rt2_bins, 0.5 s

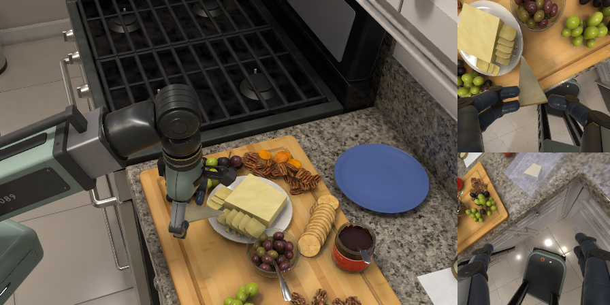R 509 -8 1100, 28 34 -90, 28 -92 -26, 126, tips 0 -75 146, 12 74 147, -12 74 147. L 405 407 1042, 0 4 -100, 20 -98 -4, 39, tips 0 29 130, 12 -27 130, -12 -27 131. Camera 717 -99 1788, -30 64 -71, 90 43 1

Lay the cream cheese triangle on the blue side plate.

0 128 128 128 128 128 128 0 128 128 128 128 128 128 128 128 128 178 203 131 149 102 153 207 128 128 128 128 128 128 128 128 128
